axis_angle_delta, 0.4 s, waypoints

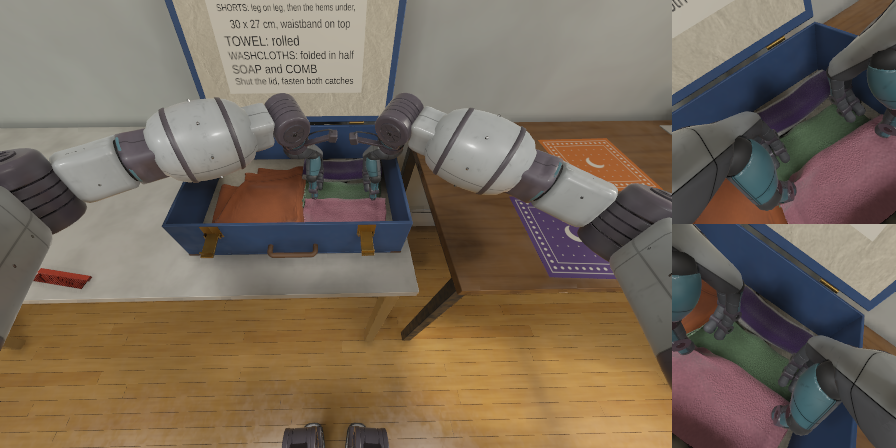R 716 -107 74, -35 0 -94, 94 6 -35, 32, tips 21 32 153, 30 84 154, 5 85 155. L 718 62 76, -34 -7 -94, -94 7 33, 32, tips 21 -32 153, 30 -84 155, 6 -84 155. Base. Head 0 54. Camera 192 0 625, 58 0 -81, 0 -100 0

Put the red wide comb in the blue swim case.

right position: -0.3 0.0 1.8; rotation: -0.01 -1.00 0.00 5.1; gripper: 3.8; thumb: 0.0 -0.3 0.0; index: 0.0 0.4 0.0; middle: 0.0 0.3 0.0
left position: -0.2 0.0 1.7; rotation: 0.00 -1.00 0.00 5.1; gripper: 3.6; thumb: 0.0 0.3 0.0; index: 0.0 -0.2 0.0; middle: 0.0 -0.3 0.0
